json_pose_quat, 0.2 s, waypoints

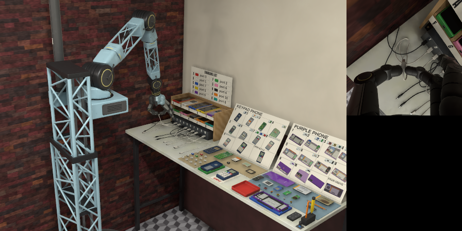R 686 357 115, 28 21 -94, 77 -64 9, 4, tips 0 -16 158, 30 95 176, 0 11 161, -30 95 176. Camera -784 -1841 1063, 55 76 -34, 81 -58 1
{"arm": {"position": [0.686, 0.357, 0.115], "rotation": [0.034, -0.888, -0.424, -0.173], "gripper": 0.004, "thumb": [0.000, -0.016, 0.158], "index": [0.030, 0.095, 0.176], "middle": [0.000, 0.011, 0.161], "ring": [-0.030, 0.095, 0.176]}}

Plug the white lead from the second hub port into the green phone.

{"arm": {"position": [0.712, 0.369, 0.116], "rotation": [0.006, -0.948, -0.216, -0.234], "gripper": 0.000, "thumb": [0.000, -0.007, 0.152], "index": [0.030, 0.094, 0.177], "middle": [0.000, -0.003, 0.152]}}
